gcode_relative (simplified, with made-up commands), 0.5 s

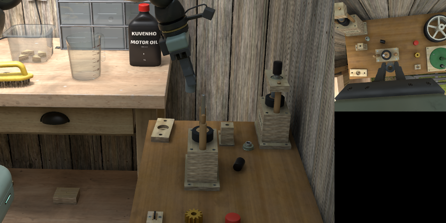R 589 239 283, 30 -1 -96, -2 -100 0, 23. Camera 578 -954 748, -4 91 -42, 100 4 -1

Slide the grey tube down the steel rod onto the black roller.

G91 G1 X28.9 Y18.6 Z-10.8 A0.0 B0.0 C0.0 S10.8
